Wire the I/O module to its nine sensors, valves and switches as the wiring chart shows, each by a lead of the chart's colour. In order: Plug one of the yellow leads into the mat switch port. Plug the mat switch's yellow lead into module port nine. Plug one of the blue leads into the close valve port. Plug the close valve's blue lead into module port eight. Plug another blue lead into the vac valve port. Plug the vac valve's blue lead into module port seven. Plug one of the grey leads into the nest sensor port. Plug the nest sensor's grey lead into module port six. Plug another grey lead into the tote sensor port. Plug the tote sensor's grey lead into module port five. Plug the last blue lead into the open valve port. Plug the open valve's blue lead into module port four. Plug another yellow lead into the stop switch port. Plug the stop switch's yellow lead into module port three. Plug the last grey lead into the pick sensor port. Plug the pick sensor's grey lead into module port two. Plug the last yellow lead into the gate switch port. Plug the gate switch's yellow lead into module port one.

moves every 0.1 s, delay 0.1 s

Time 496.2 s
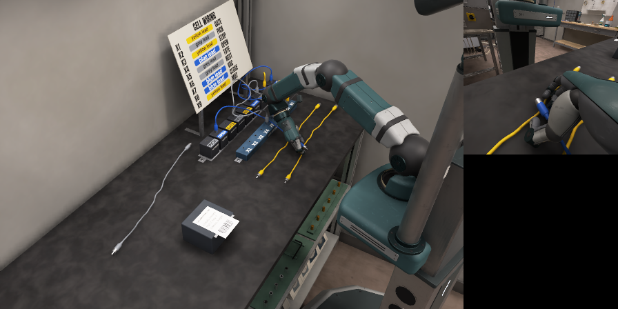C539 R567757571557582495493500400028t516517607i516576607m506544574e575663542

hold
Rt500505500i500495500
hold
hold
Rt501503500i501495500
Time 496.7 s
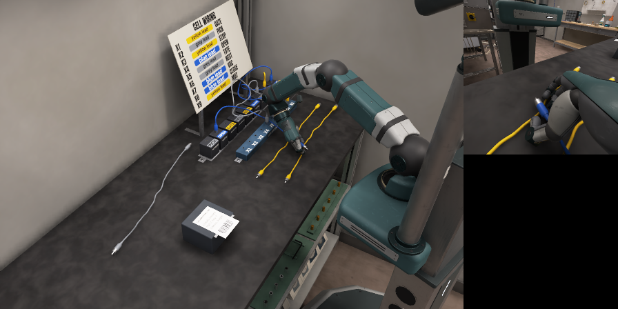C539 R567757571557582496493500400022t516521607i517573607m506544574e575663542

Ri501495500
hold
Rt500502499i500495500
Rt500503499i500495500
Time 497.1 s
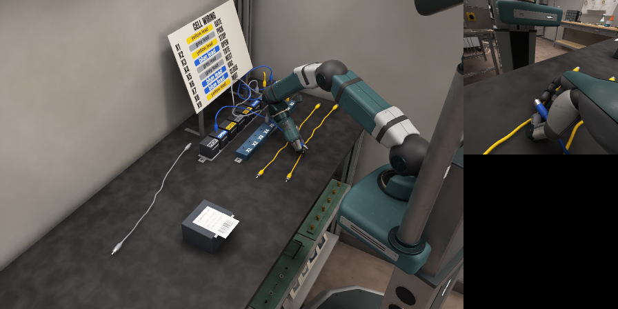C539 R567757571557582496493500400018t517523607i517569607m506544574e575663542

Rt500504500i500495500
Rt500504500i500495500
Ri500495500
Rt501504500i501495500
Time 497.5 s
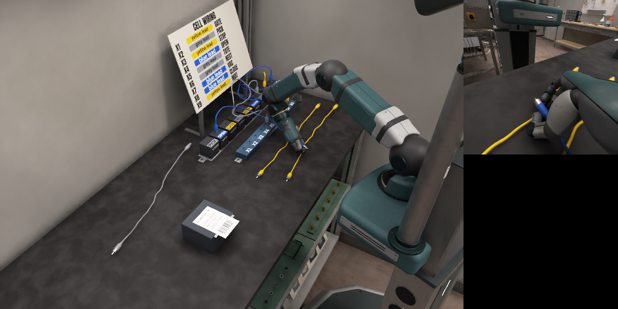C539 R567757571557582496493500400012t517526607i518564608m506544574e575662542

Rt501504500i501495500
Rt500505500i501495500
Rt500505500i501494500
Rt499503498i500497498
